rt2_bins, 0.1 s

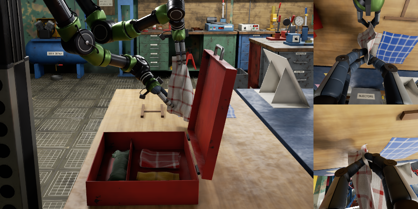R 579 96 96, 67 7 -74, -6 100 5, 0, tips 0 -6 146, 12 5 147, -12 5 147. L 625 89 296, 12 -2 -99, 4 100 -2, 0, tips 0 6 145, 12 -4 147, -12 -2 147. Base. Camera 519 -1531 545, 0 96 -27, 100 0 0

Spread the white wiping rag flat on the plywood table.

0 125 121 130 121 133 135 255 128 128 128 128 128 128 128 128 128 128 128 128 125 129 126 255 128 128 128 128 128 128 128 128 128 128 128 128
